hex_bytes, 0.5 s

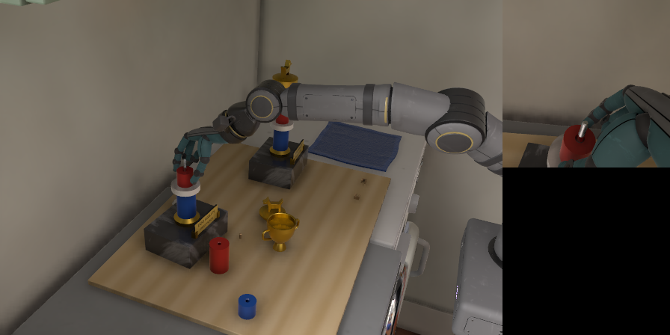R -108 524 848, -37 87 -34, -67 0 74, 27, tips 12 12 105, 13 67 105, 5 36 57. Base. Camera 702, 2 52 86, 100 -4 0

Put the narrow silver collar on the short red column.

5CC8336D87EB74A815A6080080080080080080080080A827800800800
